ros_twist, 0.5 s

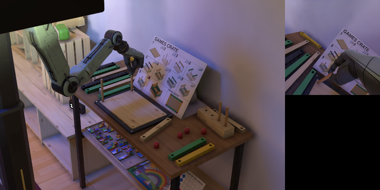R 632 117 139, 1 0 -100, 100 -2 1, 0, tips 14 48 149, 28 65 151, 8 54 85, -14 51 75. Base. Camera -604 -1616 1289, 51 68 -52, 80 -60 0

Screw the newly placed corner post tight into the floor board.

twist: {linear: {x: 0.000, y: 0.000, z: 0.000}, angular: {x: 0.00, y: 0.00, z: 0.00}}
gripper: {position: 0.000}
thumb: {thumb_x: 0.002, thumb_y: -0.017, thumb_z: 0.002}
index: {index_x: -0.010, index_y: 0.019, index_z: 0.004}
middle: {middle_x: 0.000, middle_y: 0.000, middle_z: 0.000}
ring: {ring_x: 0.000, ring_y: 0.000, ring_z: 0.000}
cmd_vel: {linear: {x: 0.000, y: 0.000}, angular: {z: -0.002}}
